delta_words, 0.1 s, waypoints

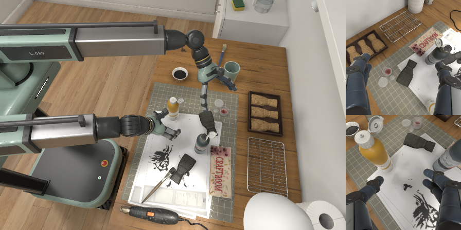R -16 753 354, 48 78 39, 63 0 -78, 80, tips 0 -49 145, 12 48 147, -12 48 147. L 183 659 427, 45 74 -49, -78 6 -62, 126, tips 0 75 145, 12 -74 147, -12 -74 147. Camera 875, 0 88 47, 100 0 0

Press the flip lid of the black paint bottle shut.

R right 30 up 10 near 50 tipaway 0 open 2t500500500i500501500m500500500 L right 20 down 10 near 20 ccw 6 tipright 1t500500500
